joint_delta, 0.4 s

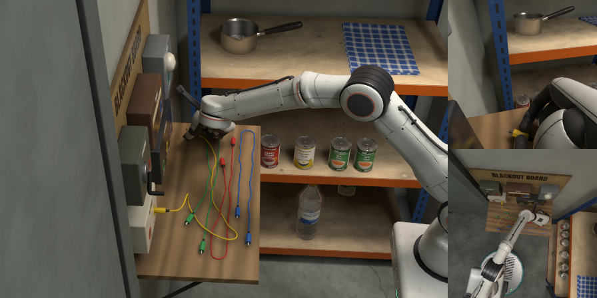R joints 19 44 77 -67 52 128, 771 -378 18, 53 -14 -84, -40 -91 -10, 0, tips 24 51 155, 26 79 157, 9 64 89, -14 60 80, -31 59 72. Torso joints 481. Base. Camera 492 1005 1160, 10 -75 -65, -99 -14 1

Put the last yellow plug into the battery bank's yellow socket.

R449408626401465522501t501505498i501496497m500500502r499500501l501499503 B500500500
